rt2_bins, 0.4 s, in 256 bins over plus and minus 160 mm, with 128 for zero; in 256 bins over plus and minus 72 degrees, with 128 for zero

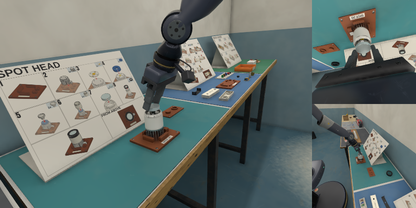R 557 202 121, 41 8 -91, -18 98 0, 43. Base. Camera 188 565 308, 65 -67 -35, -74 -67 -8

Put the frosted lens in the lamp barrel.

0 128 128 123 128 128 128 179 128 128 128
